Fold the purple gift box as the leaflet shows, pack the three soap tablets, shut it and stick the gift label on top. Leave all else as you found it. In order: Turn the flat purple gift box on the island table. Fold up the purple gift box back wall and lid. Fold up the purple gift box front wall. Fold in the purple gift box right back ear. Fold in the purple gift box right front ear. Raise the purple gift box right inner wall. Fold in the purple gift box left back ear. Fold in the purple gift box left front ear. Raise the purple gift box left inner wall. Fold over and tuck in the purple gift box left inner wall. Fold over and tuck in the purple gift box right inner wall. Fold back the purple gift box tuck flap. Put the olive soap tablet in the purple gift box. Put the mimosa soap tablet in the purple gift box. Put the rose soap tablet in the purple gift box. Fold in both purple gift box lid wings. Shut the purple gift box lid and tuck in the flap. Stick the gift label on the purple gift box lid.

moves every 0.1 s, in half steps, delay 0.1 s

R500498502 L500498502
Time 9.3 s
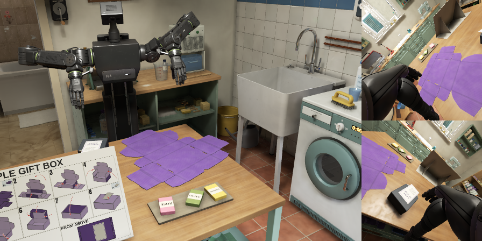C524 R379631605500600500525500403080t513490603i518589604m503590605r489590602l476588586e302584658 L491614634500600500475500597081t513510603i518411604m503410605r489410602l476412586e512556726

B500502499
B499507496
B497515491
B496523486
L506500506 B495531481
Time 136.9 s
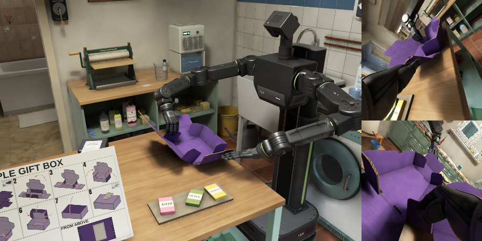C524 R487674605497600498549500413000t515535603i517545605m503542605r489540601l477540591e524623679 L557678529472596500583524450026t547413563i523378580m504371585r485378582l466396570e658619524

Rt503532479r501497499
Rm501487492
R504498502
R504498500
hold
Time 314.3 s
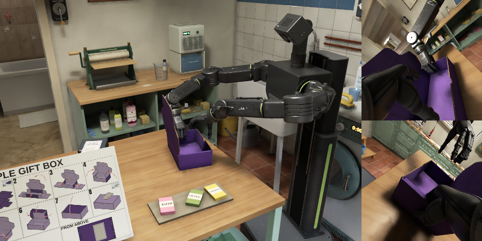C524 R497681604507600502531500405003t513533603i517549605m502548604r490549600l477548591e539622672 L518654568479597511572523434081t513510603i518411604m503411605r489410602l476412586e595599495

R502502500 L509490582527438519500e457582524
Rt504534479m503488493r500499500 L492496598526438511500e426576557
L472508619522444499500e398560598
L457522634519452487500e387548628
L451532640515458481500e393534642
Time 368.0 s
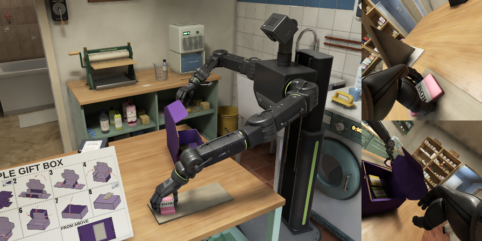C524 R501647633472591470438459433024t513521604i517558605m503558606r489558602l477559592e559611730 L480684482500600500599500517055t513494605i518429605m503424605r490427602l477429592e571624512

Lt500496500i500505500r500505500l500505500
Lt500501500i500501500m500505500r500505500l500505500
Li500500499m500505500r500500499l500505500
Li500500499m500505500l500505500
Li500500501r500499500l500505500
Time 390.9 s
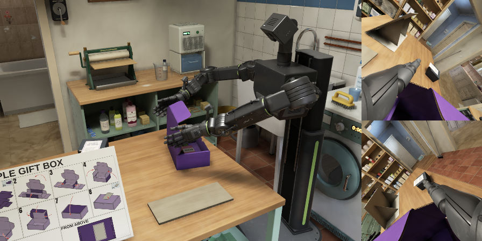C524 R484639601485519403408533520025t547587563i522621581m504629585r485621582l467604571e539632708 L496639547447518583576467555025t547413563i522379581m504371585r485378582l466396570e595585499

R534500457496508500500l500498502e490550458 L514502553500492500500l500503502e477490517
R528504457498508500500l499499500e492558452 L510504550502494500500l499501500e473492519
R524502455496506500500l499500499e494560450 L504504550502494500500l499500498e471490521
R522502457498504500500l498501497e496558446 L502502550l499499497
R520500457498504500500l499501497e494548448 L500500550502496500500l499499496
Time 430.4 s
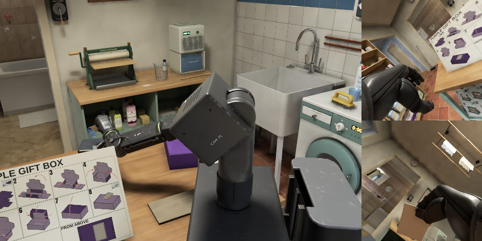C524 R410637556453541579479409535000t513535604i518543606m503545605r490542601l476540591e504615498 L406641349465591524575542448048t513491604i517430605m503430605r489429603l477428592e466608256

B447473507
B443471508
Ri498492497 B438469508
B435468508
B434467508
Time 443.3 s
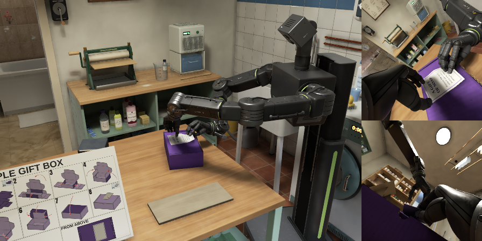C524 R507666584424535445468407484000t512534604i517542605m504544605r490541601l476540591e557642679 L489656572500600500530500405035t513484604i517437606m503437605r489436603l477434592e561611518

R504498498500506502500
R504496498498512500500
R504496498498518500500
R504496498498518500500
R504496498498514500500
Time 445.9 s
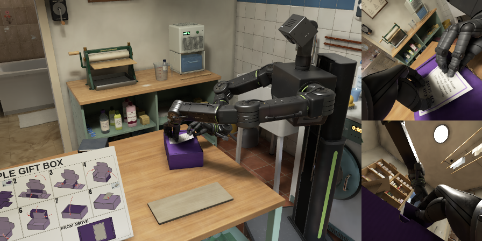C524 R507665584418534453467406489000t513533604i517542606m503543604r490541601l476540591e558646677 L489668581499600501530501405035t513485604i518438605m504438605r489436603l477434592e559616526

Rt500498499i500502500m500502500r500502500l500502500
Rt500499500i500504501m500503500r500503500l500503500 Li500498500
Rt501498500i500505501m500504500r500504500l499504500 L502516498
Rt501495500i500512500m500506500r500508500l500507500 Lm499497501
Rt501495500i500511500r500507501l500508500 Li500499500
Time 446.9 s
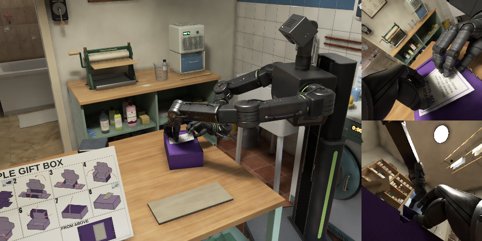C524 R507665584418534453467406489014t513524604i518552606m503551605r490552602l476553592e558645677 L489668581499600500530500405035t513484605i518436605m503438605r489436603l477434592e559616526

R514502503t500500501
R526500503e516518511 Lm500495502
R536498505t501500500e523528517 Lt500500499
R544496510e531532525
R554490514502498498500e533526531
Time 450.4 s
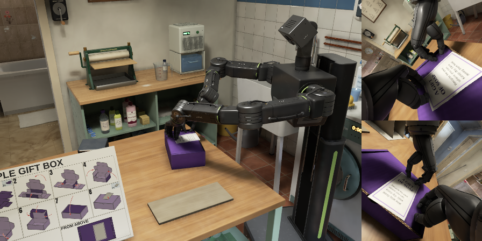C524 R505669601493600499402493483011t513528604i518552606m503551605r490552602l477553591e550612678 L488668581490599499530502405013t513469601i518445604m503441604r489436603l477434592e560616521

Rt500499501 L486504493500508500500t499516503i500490501m500496501
L486504495500508500500i500488502
Ri500499499 L486506495500508500500t499509501i500491501
L484504493498508500500t500506501i499493501
L484506493
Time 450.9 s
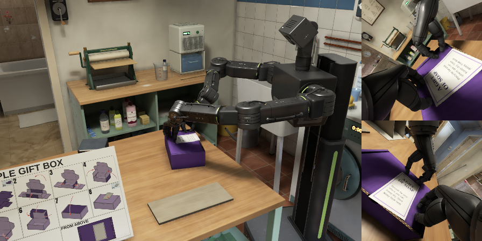C524 R505669601493600499402493483009t512529604i517551605m503551605r490552602l477553591e550612678 L486668580490599500525502403036t514484604i518433606m503437605r489436603l477434592e559618525

Rt501497502 L486506495498504500500i500501500
Ri500501501 Lt497500500i500499499
Lt497492499i500504499m500502500
R498514500t500496501 Lt498484497i500507499m500504499
L498506498t498480495i500510499m501505499
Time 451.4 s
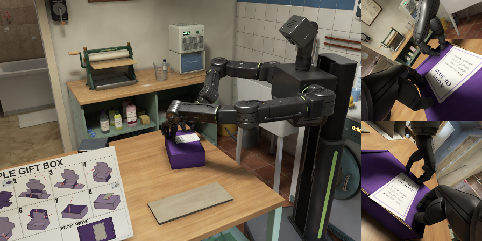C524 R505668601493600499402493483009t512529605i518552606m503551605r490552602l477553591e550612678 L484668580490599499523501403035t516483604i517434605m503438605r489436603l477434592e559618528

Rt501495501 Lt497504500i500501500m500498500
R500504500t501491501i500504500m500505500r500504500l500504500 L500500498i500500501m500496501
R500486500t501487501i500507500m500508500r500507500l500508500e500488500 L500490496i500499501
R508470498500500506500t500485501e504480508 L504482492t500506501
R520456497495496518500t500486500r500504500 L511478486500498500500i500499501
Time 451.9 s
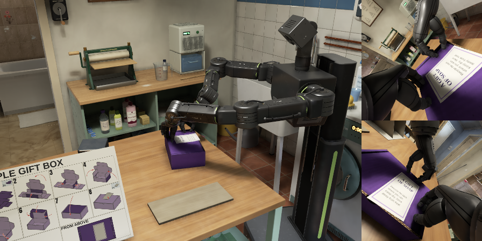C524 R504668601494600499402494483022t513521605i518557606m503557605r490557602l477559591e550611678 L484667580490599499523501403034t512484604i518437605m503437605r489436603l477434592e559618528

R540456494493492534500t500499499 L521478477500496498500i500499500
R560464490488486552500t500504499 L529480467502496496500
R573478487486482564500t500506500 L534488455502494494500i500500499
R579488483481480571500e513552525 L538494445502492492500e518488435
R575496475479480571500e517602519 L540498441500492490500
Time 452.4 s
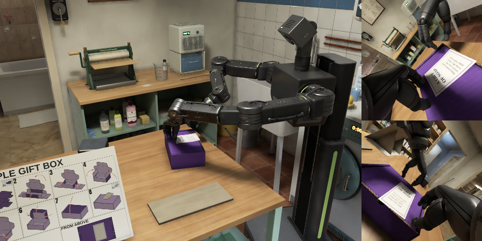C524 R512661599467594492409466478027t513519605i518559606m503559605r489559602l477561591e552611682 L488664574492600499525501403036t512485604i518437605m503437605r489436603l477434592e561615520

R563504468477482567500e531654515 L540498443500492490500
R549512466480486559500e542672510 L538498447500494492500
R533522463478488559500e550666496 L534502453502494492500
R524534451476490563500e557660478 L530508457502494494500
R512546440475490567500e559650462 L525516465502494494500
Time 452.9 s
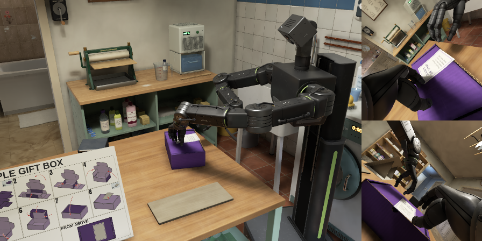C524 R521661592433570475434428476026t513520605i518559606m503559605r489559602l477561591e557636685 L495664564497600500530501405036t512485604i518437605m503437605r489436603l477434592e566613507

R502552436476490563500e558636450 L521524473
R492546446482492551500e550604454 L515526481500498496500
R487532466489494532500e535568467 L510526490
R487518481e521536483 L504518496
R490508494498498506500 L504512500
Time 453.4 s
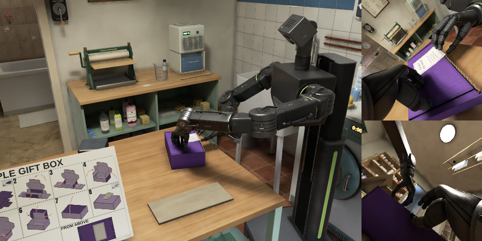C524 R519668582415539464464408485026t513520605i518559606m503559605r489559602l477561591e567660677 L498668559499600501533501405036t512485604i518437605m503437605r489436603l477434592e568614502

hold
hold
hold
Lt501499500m501500501
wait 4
R500500500
hold
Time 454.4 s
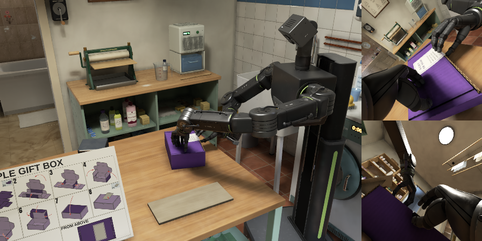C524 R518669581415538463466407485026t513520605i518559606m503559605r489559602l477561591e568662676 L498668559499600500533501406036t512485604i518437605m503437605r489436603l477434592e568615502

Lt501499500
Lt502499501
Lm501501502
hold
R498496498
R496494498
R494490498 Lm500500501
R494490498 Lt501498500
R494490498t500502499
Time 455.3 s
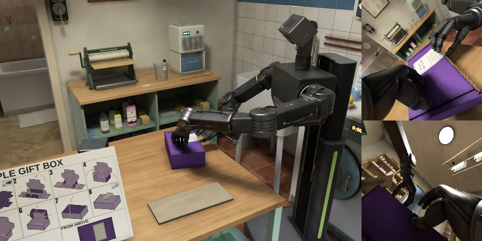C524 R518668581415538463465407485029t513517605i518559606m503559605r489559602l477561591e568661676 L498668559499600501533501405035t513485605i518437605m504437606r489436603l477434592e568615502

R494490498 Lm500499501
R492488500t499505499 Lt501498499
R492486500t499507499
R490484502t499509499
R488484502
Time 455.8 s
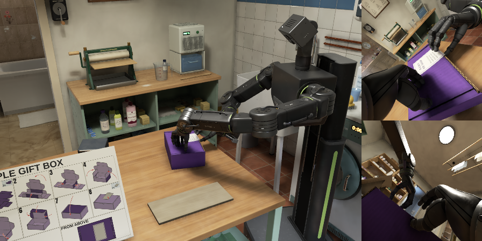C524 R517666581415538463465408485032t513514605i518559606m503559605r489559602l477561591e568661676 L498668559499600501533501405035t513484604i518437605m503437605r489436603l477434592e568615502

R488482502t500512498 Lm501500501
R490486502t500503500
Rt500498501 Lt501500500
Rt500496501
hold
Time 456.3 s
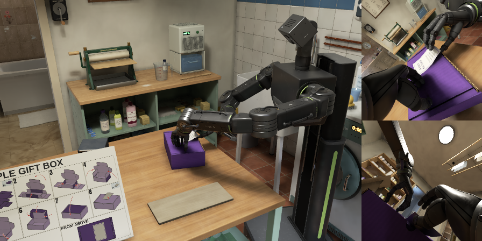C524 R515664581415538463466407485025t512521605i518559606m503559605r489559602l477561591e567659676 L498668559499600501533501406035t513484604i518437605m503436605r489436603l477434592e568615502

R500498500
Lt500500501
hold
R498498500
R492498502 Lt500501500
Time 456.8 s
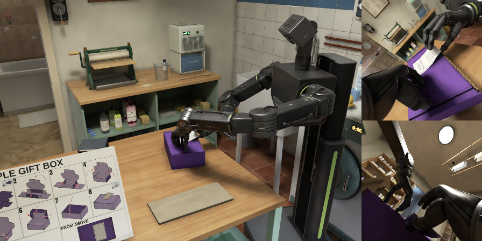C524 R515663581415538463466407485026t512520605i518559606m503559605r489559602l477561591e567659676 L498668559499600501533501406034t513483605i518437605m503437605r489436603l477434592e568615502

R486498505
R486498511 Lt500502500
R487498516
R489498520
R489498522
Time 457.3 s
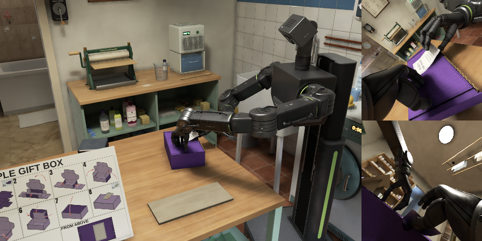C524 R512663583415538463466407485026t512520605i518559606m503559605r489559602l477561591e566658677 L498668559499600501533501406035t513484604i518437605m503437605r489436603l477434592e568615502

R489498524
R491498520 Lt500502500
hold
Lt499502500
hold
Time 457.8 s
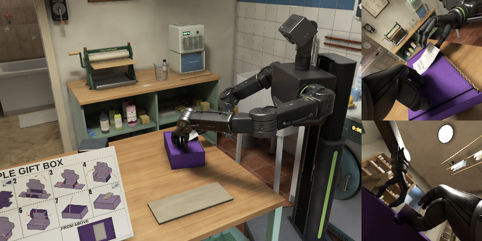C524 R510663587415538463466407485026t512520605i518559606m503559605r489559602l477561591e567657681 L498668560499600501533501406035t513484604i518437605m503437605r489436603l477434592e568615502

Lt499502501
Lm501499502
Rt500504500i500495500m500497500r500497500l500497500 Lt499503501
R500502500t500507500i500493500m500495500r500495500l500495500
R500504500i500493500m500495500r500495500l500495500 Lt499503500
R502506500t500506500i500493500m500495500r500495500l500495500e496496502
R504508500500498500500t500506500i500493500m500495500r500495500l500496500 Lt499503500
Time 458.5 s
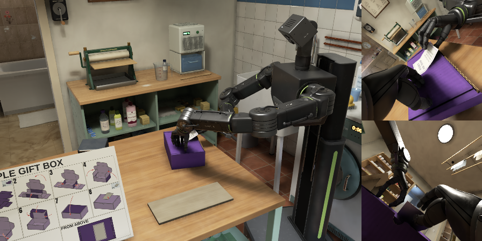C524 R510663587415538463466407485014t512526605i518552606m503554605r489554602l477556591e567657681 L498668560499600501533501406034t513484605i518437605m503437605r489436603l477434592e568615502

R504508502t500506500i500493500m500495500r500495500l500495500 Lm501498501
R502506502t500506500i500493499m500494500r500495500l500496500 Lt499503500
R502506502t500506500m500494500r500495500l500496500
R504506502t500505499m500494499r500495500l500496500
R504508502i500496499m500499499r500493500l500493500 Lt499504500
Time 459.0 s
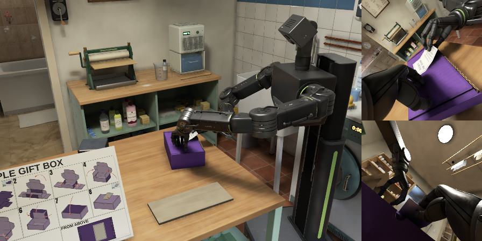C524 R511664587415538462466407485000t512532605i518544606m503546606r489548602l477550591e567657682 L498668560499600501533501406035t513484604i518437605m504437605r489436603l477434592e568615502

Rt501511496i499492498m500499499r500493500l500492500
R502506502t502517492i499489495m501498498
R500502500t502518492i499488495m501497498
R496492500502500498500t501518492i499487495m500496498r500498500l501498500 Lm500498501
R492482498502500496500t501517493
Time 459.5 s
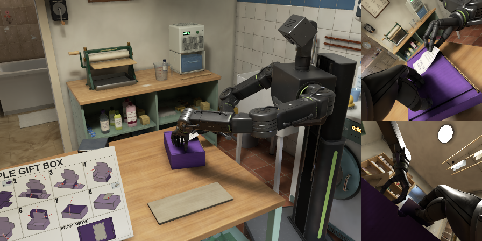C524 R511666588415538462466407485000t513535604i519544606m504544604r489539602l477541592e568657682 L498668560499600501533501406035t513484604i518437605m504437605r489436603l477434592e568615502

R488474496504500494500l500499500
R484472493504500492500 Lm501497502
R482472493504500490500m501498499
R480472493504498490500
R482474493504498488500
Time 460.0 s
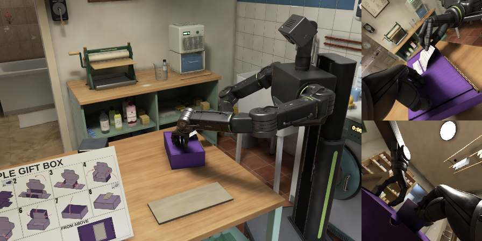C524 R509662587417542463462409483000t514535605i522542606m503543604r489538602l477540592e566655682 L498668560499600501533501406035t513484604i518437605m503437605r489436603l477434592e568615502

R482474493506500490500 Lt499504501
R486476493506500490500
R488476494506500490500
R490476494504500490500i495488495m500499500 Lm500496502
R492476496504500492500
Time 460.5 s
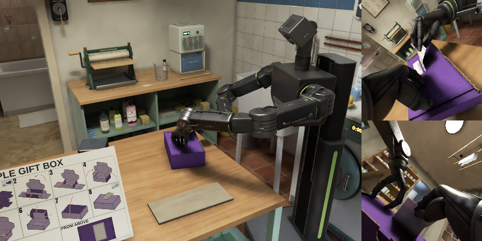C524 R505658586420549465455413480000t514533605i521542606m504542603r489538602l477540592e563651681 L498668560499600501533501406035t513485605i518437605m504437605r489436603l477434592e568615502

R494484498502500494500
Rm500495497 L502512498t499504500
hold
Rt503519492m500494497
hold
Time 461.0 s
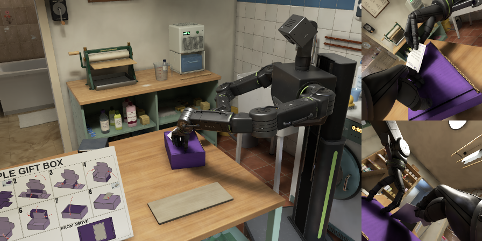C524 R504655586423553465452415478000t513534605i522540605m504546605r489538602l477540592e561649681 L498668560499600501533501405035t512485605i518437605m504437605r489436603l477434592e568615502

hold
R498494490494522498500 L502490498m500495502
R497490482488542498500e493548422 L502466498
R499498480488548498500e501564410 L500444502t500502500
R505512486490538500500t504519492i495489495e515564427 L498430508t501498500m500501500
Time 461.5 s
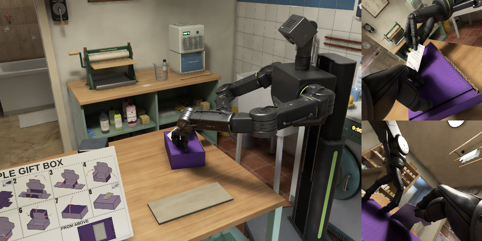C524 R503654585420553470450415484000t513534605i522540605m504546605r489538602l477540592e561651677 L498667559500600500533500405040t512488605i518437605m504434607r489436603l477434592e569614502

R512524494494524504500e528558455 L493442526t501497500m500503499
R514534501498512508500e535554475 L484458541m500504498
R514538503502504510500t507519492i501492497m500494497e540552488 L476478551500498500500
R514540503502502510500e544552492 L472488555
R514540503502500512500e548550494 L474492555
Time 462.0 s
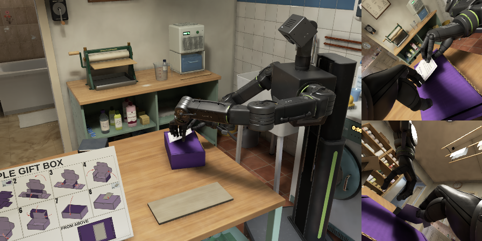C524 R504658584415550482450413497000t511535604i515541605m503545605r489538602l477540592e565663668 L496657564500600500533500405036t512485605i518437605m504437605r489436603l477434592e566609507

R516538503502500512500i499490496e546546494 L476494551
R512528502502500510500e534532495 L485494537
L491498522
L498498508
Ri502491496
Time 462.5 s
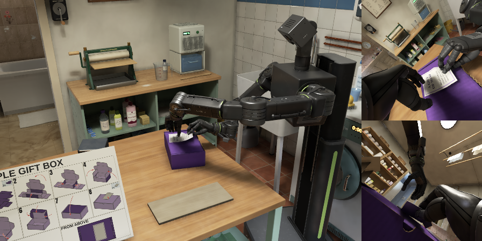C524 R506665584412544483456410496000t512535605i515542605m503544604r489538602l477540592e573671667 L491656573500600500533500406036t512485605i518437605m504437605r489436603l477434592e562609516

hold
hold
R504498500500496500500t505519492i499490496
R504498502500490500500
R506498502500486500500
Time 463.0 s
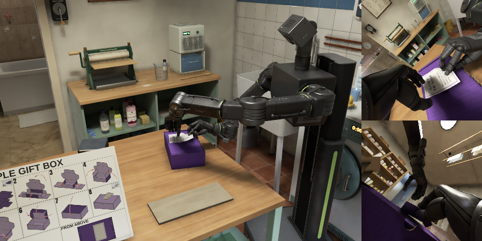C524 R506665584412544483456410496000t513534605i519541605m503544604r489538603l477540592e574671667 L491656573500600500533500406036t512485605i518437605m504437605r489436603l477434592e562609516

R506500504500482500500t504519492i497489495
R506500504500482502500
R506500504500482502500
hold
hold
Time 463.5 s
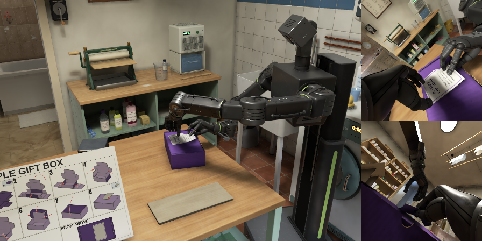C524 R507665584414543473458410490000t513533605i521539604m503544604r489538603l477540592e574668673 L491656573500600500533500406036t512485605i518437605m504437605r489436603l477434592e562609516

hold
hold
hold
hold
R502498500500502500500
R502498498500506500500
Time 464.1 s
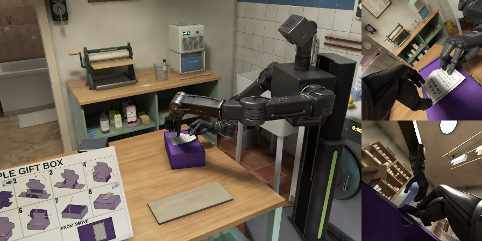C524 R507665585415543471458410490000t513533605i521539604m503544604r489538602l477540592e574668673 L491656573500600500533500406036t512485605i518437605m504437605r489436603l477434592e562609516

R502498498500508500500
R502498498500510500500
R502498500500512500500
R502498500500512500500
R502498498500512500500
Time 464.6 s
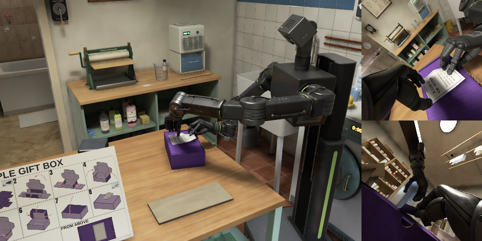C524 R507665584413543476457410492000t513533605i521539604m503544604r489538602l477540592e574670670 L491656573500600500533500406036t512485605i518437605m504437605r489436603l477434592e562609516

R502498498500510500500m501494497
R502498498500510500500
hold
Re506508490
hold
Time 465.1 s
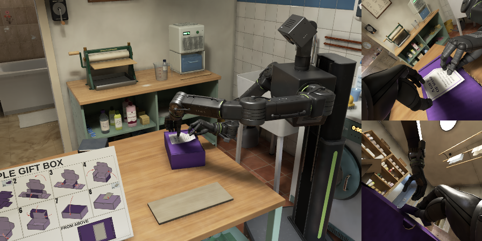C524 R507665584412544481457410495000t513533605i521539604m504544605r489538603l477540592e574671668 L491656573500600500533500406036t512485605i518437605m504437605r489436603l477434592e562609516

Rt505520491
hold
hold
hold
hold
